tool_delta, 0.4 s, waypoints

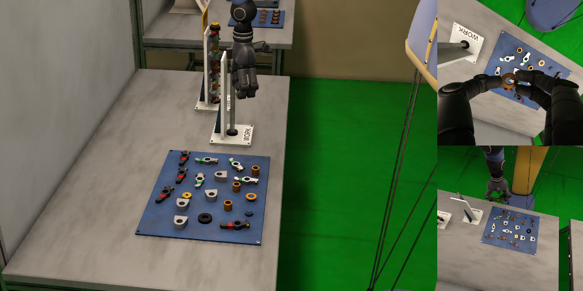R 69 742 1580, -1 100 -1, 29 0 -96, 22, tips 0 -25 159, 15 18 160, -15 21 161. Base. Camera 1022, 0 51 86, 100 0 0

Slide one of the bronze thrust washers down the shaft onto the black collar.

R525379418500501520485t500504498i500498499m500496498 B500500500
